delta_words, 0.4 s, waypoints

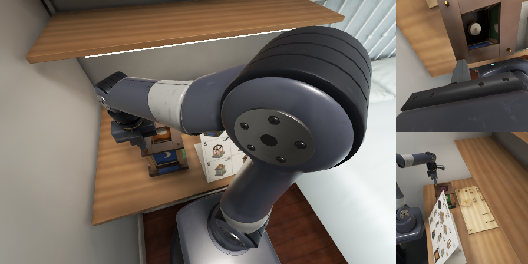R -178 457 288, -1 100 2, 96 1 28, 0. Base. Camera 655, 0 80 60, 100 0 0

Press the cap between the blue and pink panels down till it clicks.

R up 7 tipaway 0
